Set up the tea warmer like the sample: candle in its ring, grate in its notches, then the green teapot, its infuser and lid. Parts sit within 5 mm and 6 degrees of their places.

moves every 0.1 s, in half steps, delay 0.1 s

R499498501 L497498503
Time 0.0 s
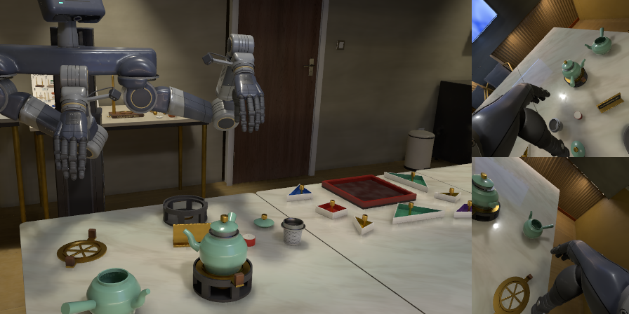C516 R407595536500600500522500402096t515488623i521606624m504606625r487607622l472604602e388598614 L507573581500600500478500598096t515512623i521394624m504394625r487393622l472396602e493580654

B500500503
B501501512
R497500503 B501503524
B501504535
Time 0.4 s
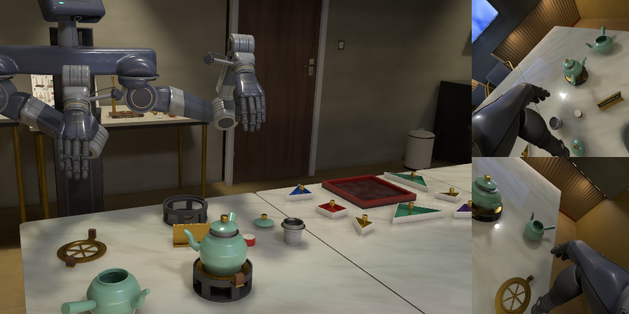C516 R409595536500600500524500403096t515488623i521606624m504606625r487607622l472604602e389598614 L508573584500600500476500597096t515512623i521394624m504394625r487393622l472396602e493580656

L500500503 B502505545
B503506554
B503507562
B502507568
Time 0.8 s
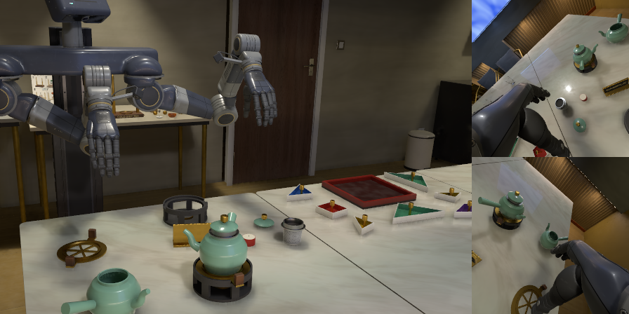C516 R427595543500600500538500408096t515488623i521606624m504606625r487607622l472604602e394598616 L517573605500600500462500592096t515512623i521394624m504394625r487393622l472396602e491580672

B502508572
B503508575
B503508576
L497498499 B503508575
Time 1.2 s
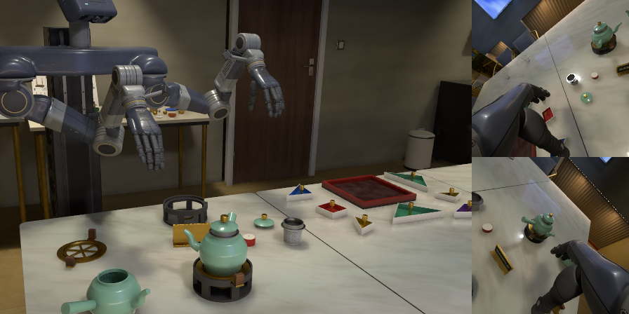C516 R449595558500600500558500419096t515488623i521606624m504606625r487607622l472604602e401598622 L524573639500600500442500582096t515512623i521394624m504394625r487393622l472396602e484580698

B503508572
B503508568
B502507562
B502506554
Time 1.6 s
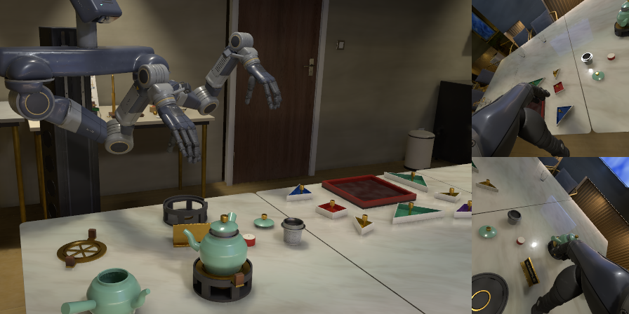C516 R468595577500600500574500433096t515488623i521606624m504606625r487607622l472604602e407598629 L524573672500600500426500567096t515512623i521394624m504394625r487393622l472396602e471580721

R496498499 B502504544
B502503534
B501503523
B501502512
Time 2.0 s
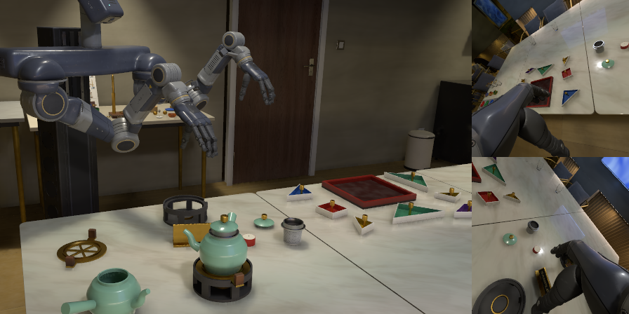C516 R477595590500600500582500443096t515488623i521606624m504606625r487607622l472604602e410598634 L520573691500600500418500557096t515512623i521394624m504394625r487393622l472396602e460580734

hold
hold
hold
hold
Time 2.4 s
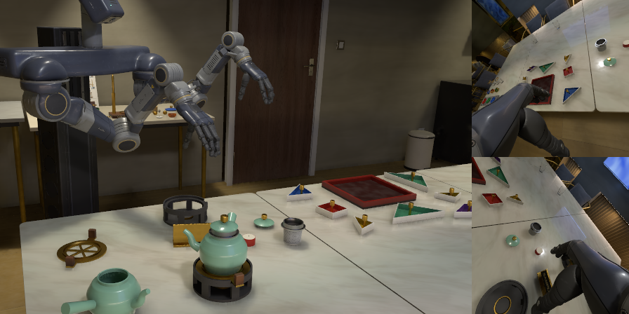C516 R478595591500600500583500444096t515488623i521606624m504606625r487607622l472604602e411598635 L519573692500600500417500556096t515512623i521394624m504394625r487393622l472396602e459580736

hold
hold
Rm500498500
Ri498500500m500481499r500489501l500498501
Ri496500500m500456485r500458494l502476507
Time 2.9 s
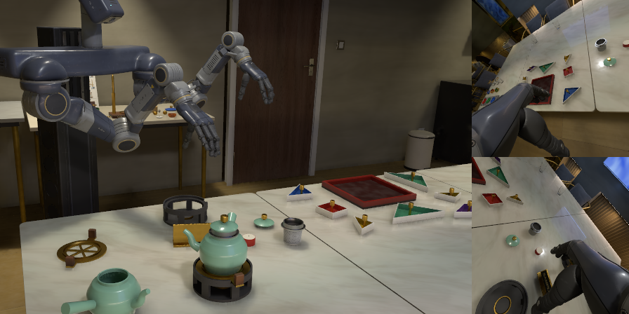C516 R478595591500600500583500444096t515488623i521606624m504605625r487607622l472604602e411598635 L519573693500600500417500556096t515512623i521394624m504394625r487393622l472396602e459580736

Ri495500500m502444462r502436467l506446496
Ri496500500m502457456r503447447l507438468
Rm502480467r502475452l504460454
Rl502487464
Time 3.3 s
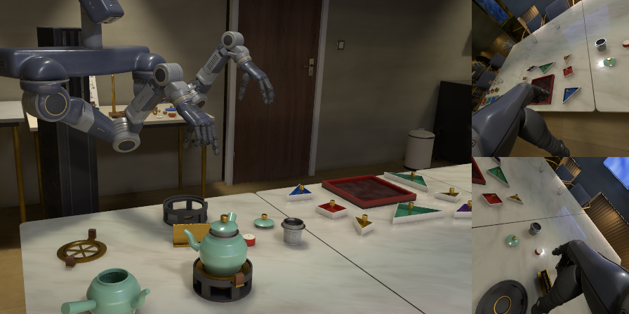C516 R478595591500600500583500444073t515488623i516605624m506546586r490540582l478542588e411598635 L519573693500600500417500556096t515512623i521394624m504394625r487393622l472396602e459580736

Rm500498493
Rt500501500i500497501m500500495r500500497l501501493
R502500494t500509501i500486501
R510500488t500512501i500484501r500500499
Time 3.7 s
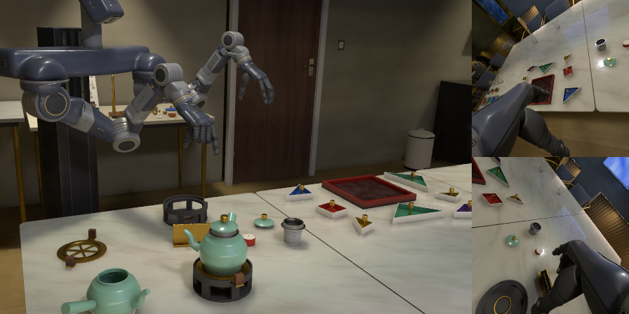C516 R478595591500600500583500444070t515489623i515604624m506543575r490540566l479539561e411598635 L519573693500600500417500556096t515512623i521394624m504394625r487393622l472396602e459580736

R528504476t500515501i500486500
R546510462500498500500t500512500i500495500
R559522447t500506501i500494501
R571534437500498498500t500516500i500483500m500500498r500501498l500500498e542492462
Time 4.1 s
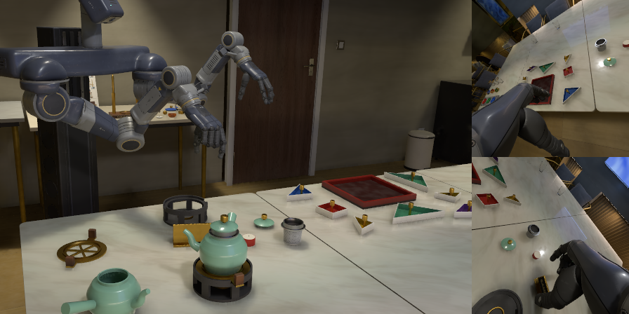C516 R486597584499600500583501445046t515505624i515588625m506543574r490540566l479540559e416596632 L519573693500600500417500556096t515512623i521394624m504394625r487393622l472396602e459580736

R575548435500498498500t500502500i500499500m500500501r500500501l500499500e538496458
R571560437500498498500m500500501r500500501e534504452
R565572443500498498500e526514452
R559582449500496498500e518520454
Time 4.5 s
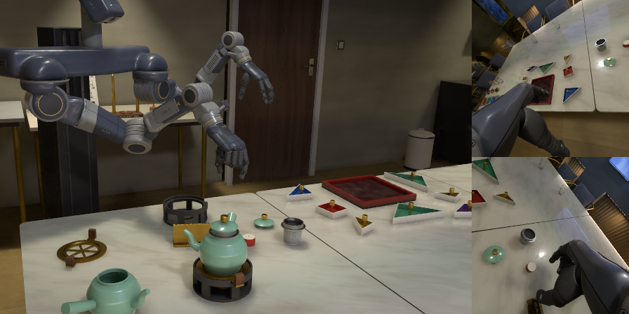C516 R503609570499600500584501446040t515509625i515584626m506543574r490540566l478539559e424595622 L519573692500600500417500556096t515512623i521394624m504394625r487393622l472396602e459580736

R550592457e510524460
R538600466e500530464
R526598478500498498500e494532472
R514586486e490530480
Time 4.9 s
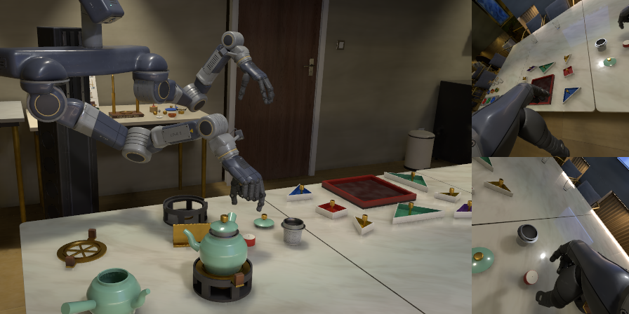C516 R513629562499600500585501448042t515508624i515586625m506543575r490540566l478539559e427600613 L519573692500600500417500556096t515512623i521394624m504394625r487393622l472396602e459580736

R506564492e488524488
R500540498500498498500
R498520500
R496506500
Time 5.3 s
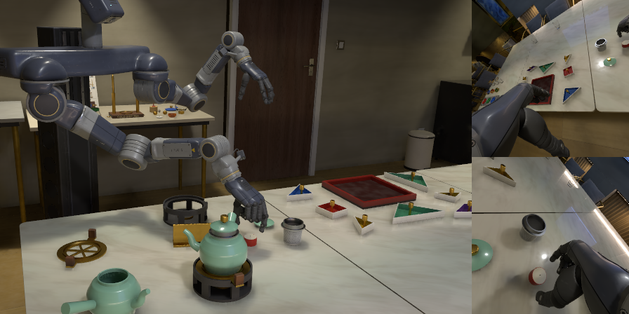C516 R515642561500600501586501449042t515508624i515586625m506543575r490540566l478539559e425605609 L519573693500600500417500556096t515512623i521394624m504394625r487393622l472396602e459580736

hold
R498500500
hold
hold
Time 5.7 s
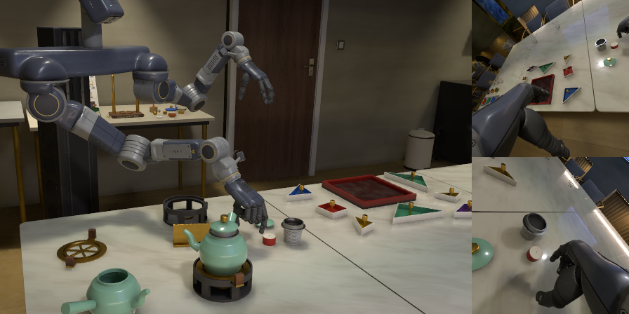C516 R515643561500600501586500449042t515508624i515586625m506543575r490540566l478539559e425606609 L519573693500600500417500556096t515512623i521394624m504394625r487393622l472396602e459580736

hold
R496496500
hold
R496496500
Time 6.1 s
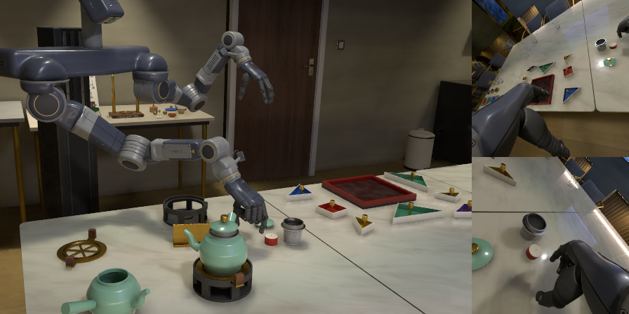C516 R515642561500600500586500449042t515508624i515586625m506543575r490540566l478539559e425606609 L519573693500600500417500556096t515512623i521394624m504394625r487393622l472396602e459580736

R496498498
hold
hold
R506498500500504500500
R516496502498508500500
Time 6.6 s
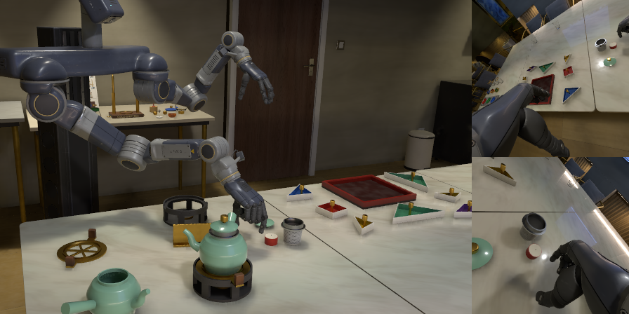C516 R515642560500600501586500449042t515508624i515586625m506543575r490540566l478539559e425606609 L519573693500600500417500556096t515512623i521394624m504394625r487393622l472396602e459580736

R534492504498512498500
R548490506500518498500
R554492507500520500500
R552498507500520500500
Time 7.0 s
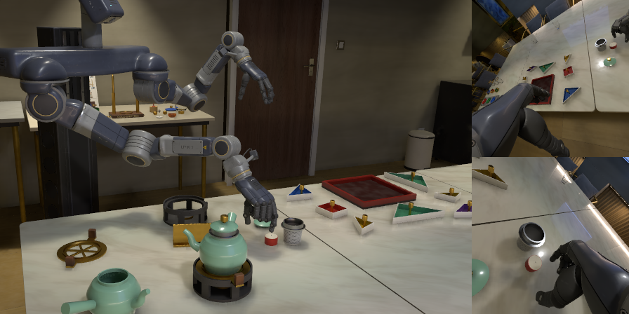C516 R524641562500600500579500439042t515508624i515586625m506543575r490540566l478539559e429601607 L519573693500600500417500556096t515512623i521394624m504394625r487393622l472396602e459580736

R536504504500514498500
R518506502500508498500
R504504502
hold
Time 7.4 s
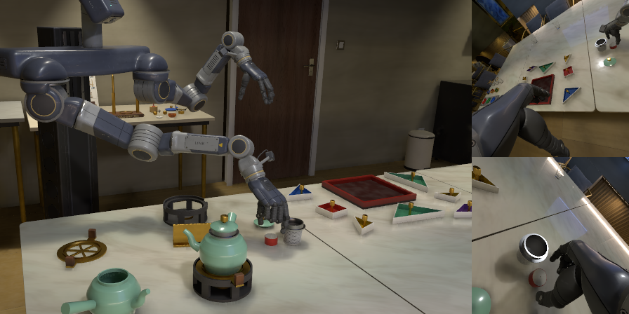C516 R531642562500600500573500432042t515508624i515586625m506543575r490540566l478539559e435595600 L519573692500600500417500556096t515512623i521394624m504394625r487393622l472396602e459580736

hold
hold
R498500500
R498504500t500505500i500495500
R498514502
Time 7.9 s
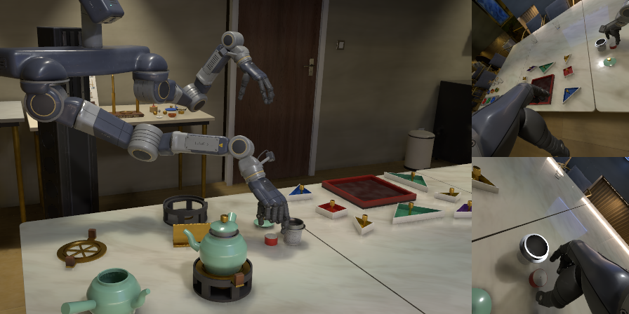C516 R531643562500600500574500432042t515508624i515586625m506543575r490540566l478539559e435595600 L519573693500600500417500556096t515512623i521394624m504394625r487393622l472396602e459580736

R496522502i500495500
R496526502t500504500i500495500
R498526500i500495500
R498524500t500503500i500495500
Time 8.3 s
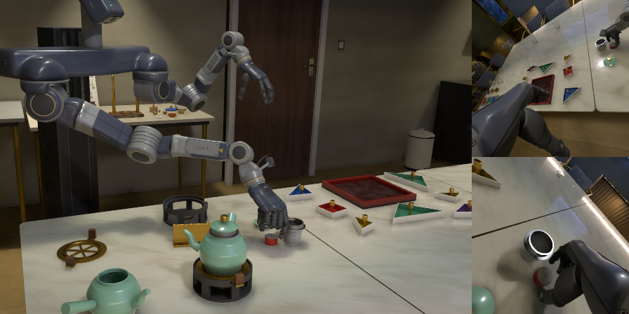C516 R531648563500600500574500432033t515513624i515579625m506543575r490540566l478539559e434596599 L519573693500600500417500556096t515512623i521394624m504394625r487393622l472396602e459580736

R496516498t500504500i500495500
R496508498t500504500i500495500
R498502500t500504500i500495500
Rt500504500i500495500
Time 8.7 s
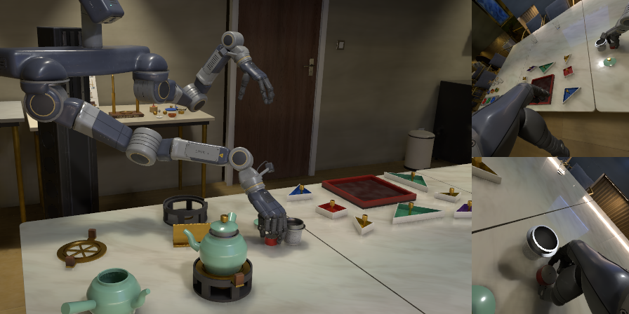C516 R531651563500600500574500432026t515517624i516573625m506543575r490540566l478539559e434597598 L519573693500600500417500556096t515512623i521394624m504394625r487393622l472396602e459580736

Rt500504500i500495500
Rt500504500i499495500
Rt500503499i500497499
Rt501509498i501491497m500500498r500500498l501501499
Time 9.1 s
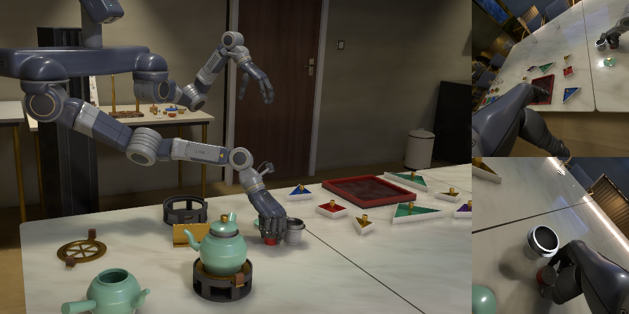C516 R531651563500600500574500432022t515520625i515570626m506543575r490540566l478539559e434597598 L519573693500600500417500556096t515512623i521394624m504394625r487393622l472396602e459580736

Rt501515497i502485496m500500497r500500497l501500497
Rt501517497i502484496l501501497
R496492498t501517496i502484496m500500497r500500497
R496482498t501517496i502484496m500500497r500500497l501501497
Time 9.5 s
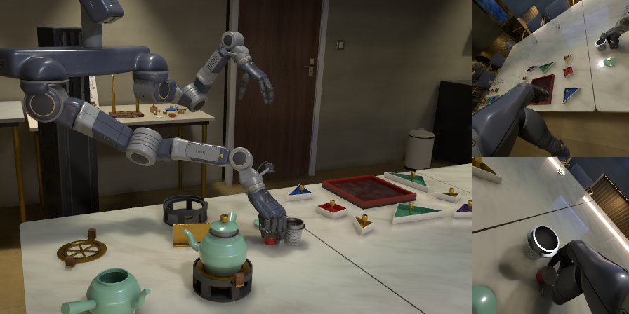C516 R531651563500600500574500432020t515521624i516569625m506543572r490540564l479539557e434597598 L519573693500600500417500556096t515512623i521394624m504394625r487393622l472396602e459580736

R490466504500494500500m500500497
R476448514500482500500m500500497r500500497l500500498e486502542
R452442526500470500500i502483495m500500497r500501497l500500498
R428446539500460500500
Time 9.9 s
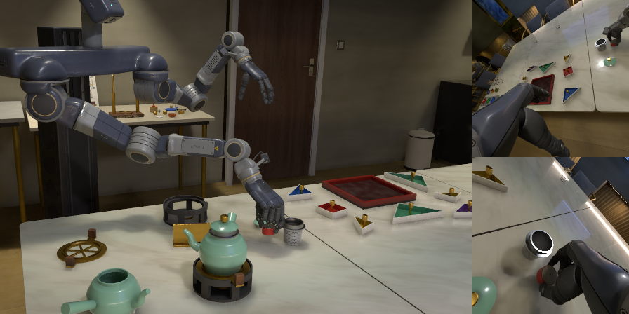C516 R528643565500600500580500439020t515522624i516569625m506544568r490540560l479540554e433597603 L519573692500600500417500556096t515512623i521394624m504394625r487393622l472396602e459580736

R414456547500456500500m500500497r500501497l500501498
R407464553500454502500
R403472555500452502500m500500497r500501498e444534545
R403478557500452502500e444534537
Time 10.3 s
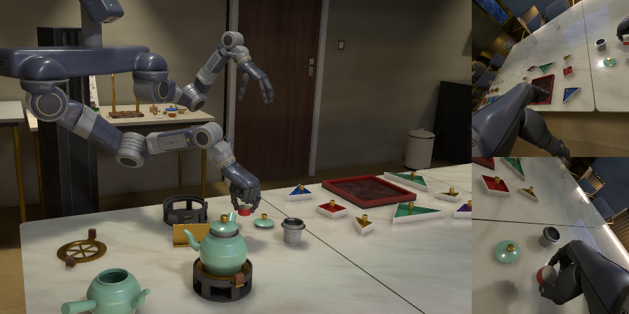C516 R509633576501600500595499469020t515522624i516569625m506544565r490541557l478541552e421605616 L519573693500600500417500556096t515512623i521394624m504394625r487393622l472396602e459580736

R401486559502452502500m500501498r500501499l500501499e444536525
R399490559502452502500e442536517
R399496557500452502500e440536511
R401502557500452502500r499501499e438538503
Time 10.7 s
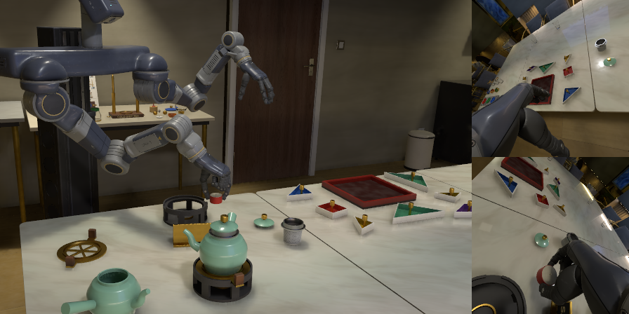C516 R488630589501600500600499505020t515522624i516569625m506545563r490542556l478542551e407614623 L519573693500600500417500556096t515512623i521394624m504394625r487393622l472396602e459580736

R407510553502456502500e440538497
R420518545502462502500e444534491
R440522535500472502500e454526486
R464522520500482504500
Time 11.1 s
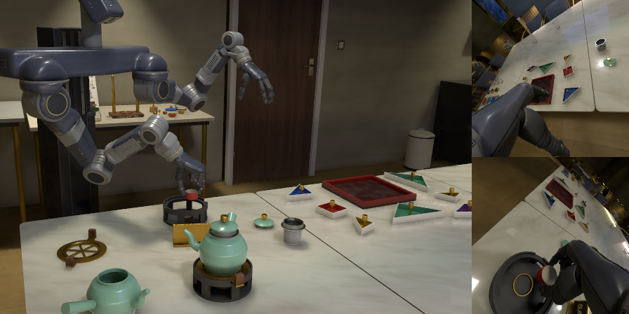C516 R469633599502600500594499535020t515522624i516569625m506545563r490543556l478542551e393622622 L519573693500600500417500556096t515512623i521394624m504394625r487393622l472396602e459580736

R482518510502490504500
R492510504
hold
hold
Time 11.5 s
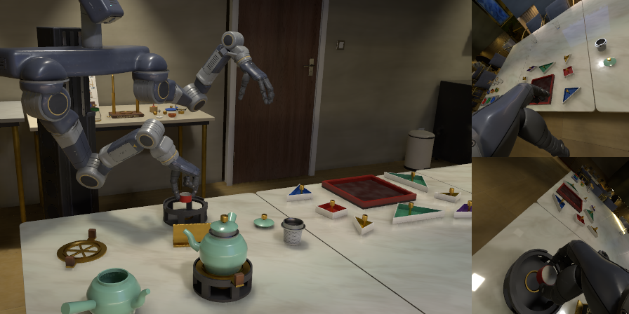C516 R466636602500600500591500541020t515522624i516569625m506545563r490543556l478542551e388625620 L519573692500600500417500556096t515512623i521394624m504394625r487393622l472396602e459580736

R498504500498500498500
R498512500496500498500
R496514498
R496514498496500498500
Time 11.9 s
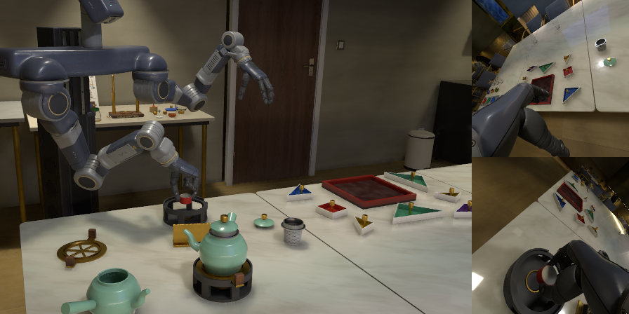C516 R466638602501600498591500541020t515522624i516569625m506545563r490543556l478542551e387626620 L519573693500600500417500556096t515512623i521394624m504394625r487393622l472396602e459580736

R498518500
R498522500
R498524500
R496526500
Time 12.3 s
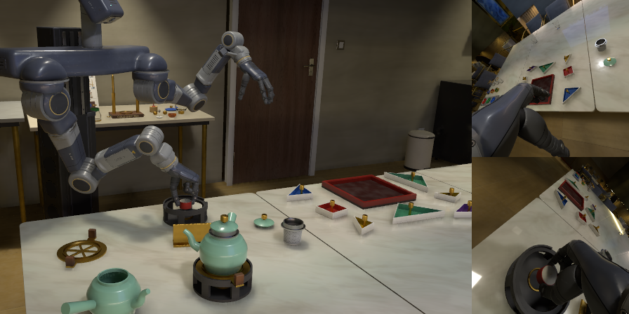C516 R466642602501600497591500541020t515522624i516569625m506545563r490543556l478542551e383628617 L519573693500600500417500556096t515512623i521394624m504394625r487393622l472396602e459580736

R496524498
R498522498
R498518500e488512478
R498514500e490512474
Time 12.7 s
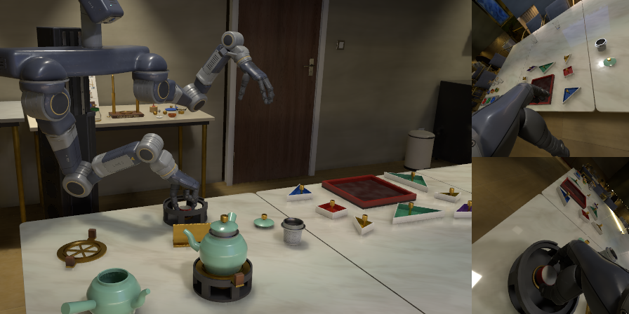C516 R466648601501600497591500541020t515522624i516569625m506545563r490543556l478542551e380631614 L519573693500600500417500556096t515512623i521394624m504394625r487393622l472396602e459580736

R498510500e492510480
R498504500e496506484
Re498504490
R498502498
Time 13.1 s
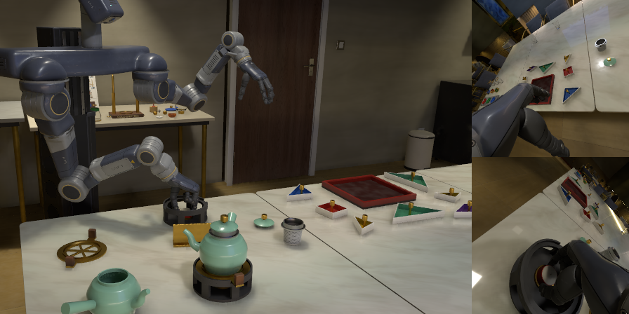C516 R466649602501600497591500541020t515522624i516569625m506545563r490543556l478542551e378633610 L519573693500600500417500556096t515512623i521394624m504394625r487393622l472396602e459580736

hold
hold
R496500498t501513497i501488497
R496496500t500504499i500496499e502502492
R498486500t500499500i500501500e508502490
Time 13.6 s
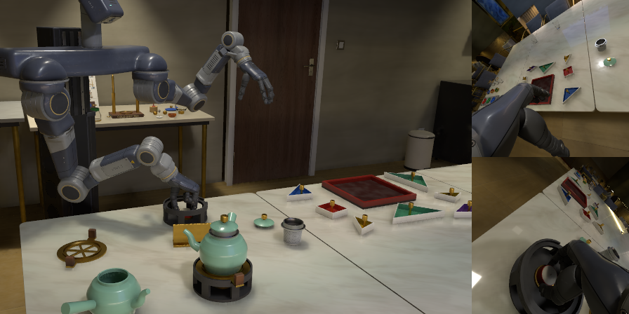C516 R466649601502600497591500541020t515522624i516569625m506545563r490543556l478542551e378633609 L519573693500600500417500556096t515512623i521394624m504394625r487393622l472396602e459580736

R498470498500502500500t500498500i500502500e518496504
R496444494500504500500t500497500i500503500
R496426482500510502500t500496500i500504500
R493436446498530506500t500494500i500507500m500499505r500500503l500498504
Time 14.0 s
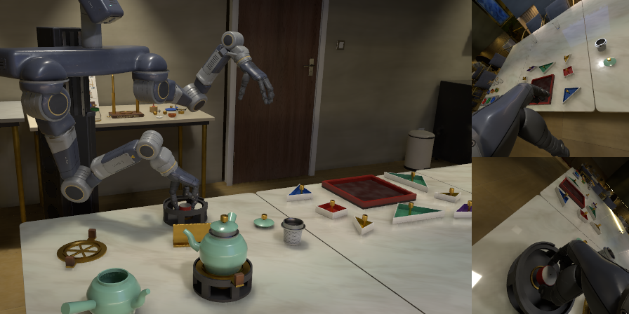C516 R466643601501600497592500540024t515519624i515571625m506545563r490543556l478542551e381632610 L519573692500600500417500556096t515512623i521394624m504394625r487393622l472396602e459580736

R489456408498550510500t500496500i500506500m500498507r500499503l500499503e554470529
R481474392500558512500m500499509r500498507l501498506e550472523
R473484390500558512500i500502500m500500506r500499503l501500503e544478508
R465490392500558512500m500501505l500500503e540486496
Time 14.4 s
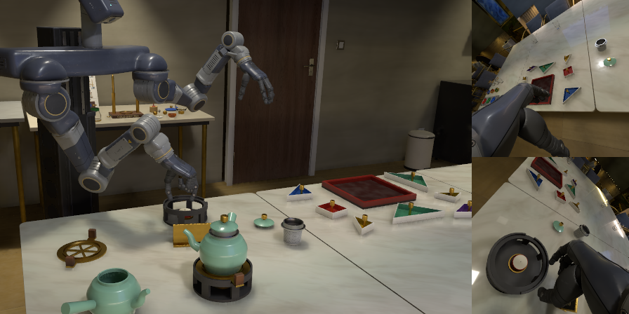C516 R463632584494600498599507509031t515514624i515578625m506543569r490541559l478540554e393626616 L519573693500600500417500556096t515512623i521394624m504394625r487393622l472396602e459580736

R457494394500558510500r500500502l500500502e538488490
R447498399502558510500e534490486
R441500403504558510500e534490482
R433504409504558510500r500500502l501500501e532492478
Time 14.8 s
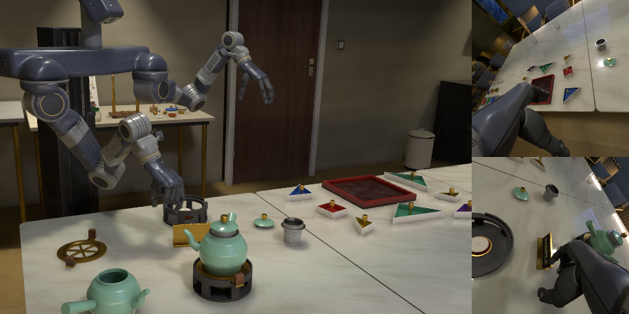C516 R454631561486599504593515465033t515514624i515579625m506544574r490541563l478540558e402623614 L519573693500600500417500556096t515512623i521394624m504394625r487393622l472396602e459580736

R425506413506558510500r500500502e532492476
R419508419506558508500e532492470
R415508423508558508500r500500501l500499501e530494466
R411512429508558506500r500499501e530494462
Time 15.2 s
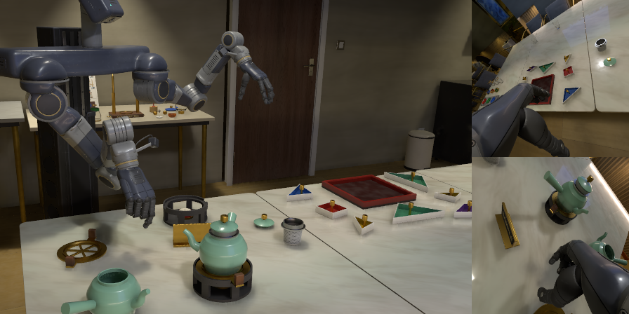C516 R438632542483597516567523429033t515514624i515579625m506544574r490541565l479540559e409621608 L519573693500600500417500556096t515512623i521394624m504394625r487393622l472396602e459580736

R407514433508558506500e528494458
R401518439510558504500e524494452
R401522445510556502500e519494450
R410526455508550502500e514498456
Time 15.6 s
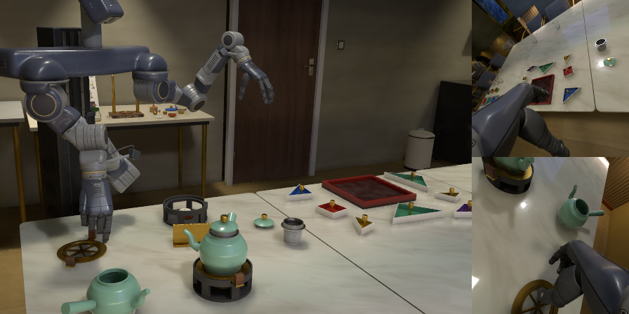C516 R418635528490595530529532410033t515514624i515579625m506544574r490540566l478539560e416620598 L519573693500600500417500556096t515512623i521394624m504394625r487393622l472396602e459580736

R424528467506542502500
R448528481504530502500
R472524490502518500500
R488514496502508500500
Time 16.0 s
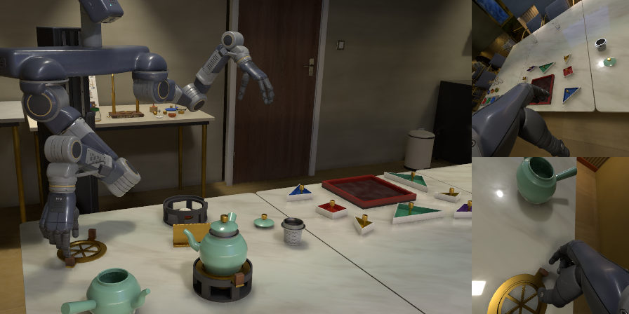C516 R402641520500593537499537407033t515514624i515579625m506544574r490540566l478539560e417620590 L519573692500600500417500556096t515512623i521394624m504394625r487393622l472396602e459580736

hold
hold
hold
hold
R500508498t500504500i500496500
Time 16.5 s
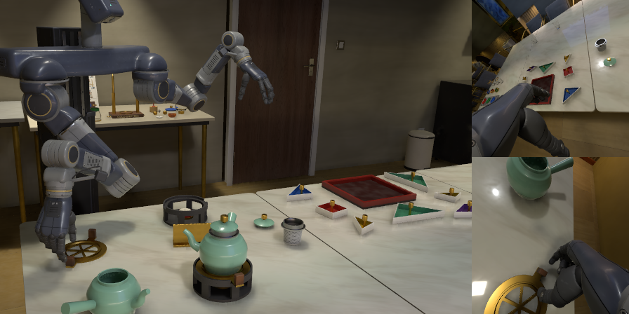C516 R401643520502593538495538408033t515514624i515579625m506544574r490540566l478539560e417620590 L519573693500600500417500556096t515512623i521394624m504394625r487393622l472396602e459580736

R500518498498500500500t500512500i500488500
R500524498t500508500i500492500
R498526500i500496500l501500499
R498524500i500498500l501500500
